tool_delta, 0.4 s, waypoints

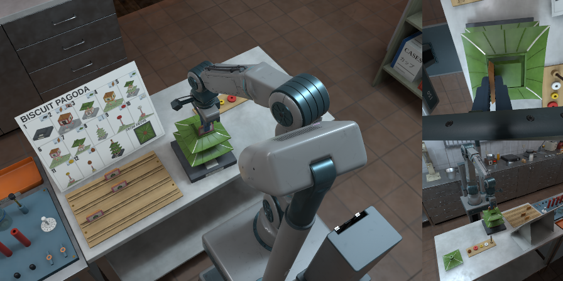R -27 1001 762, 0 100 0, -45 0 89, 7. Base. Camera 1195, -1 82 58, 100 1 0

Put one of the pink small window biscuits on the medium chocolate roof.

R500500509500500500501 B500500500
